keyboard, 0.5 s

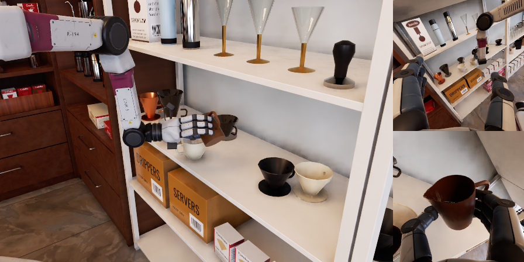R 26 401 953, 100 1 8, 6 -68 -73, 59, tips 0 -43 145, 23 33 147, 0 34 147, -23 36 146. L -684 131 1024, 99 8 13, 9 41 -91, 126, tips 0 76 145, 23 -74 147, 0 -74 147, -23 -74 147. Camera 535, -1 39 92, 100 2 0

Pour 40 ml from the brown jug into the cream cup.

R> d30 f12 s26 i15 j11 x14
